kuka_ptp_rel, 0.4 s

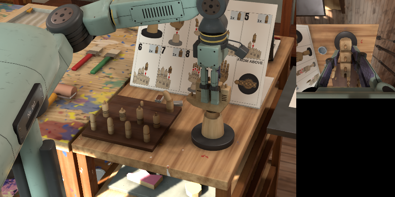R joints 14 111 82 84 70 100 9, 508 -468 143, 0 -1 -100, -94 35 -1, 35. Torso joints 619. Base. Camera -573 -428 799, 84 10 -53, 8 -100 -6

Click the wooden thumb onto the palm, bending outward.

PTP_REL {A1 0.01, A2 3.02, A3 -2.38, A4 -4.19, A5 -2.54, A6 4.14, A7 2.33}
GRIP(38.4)
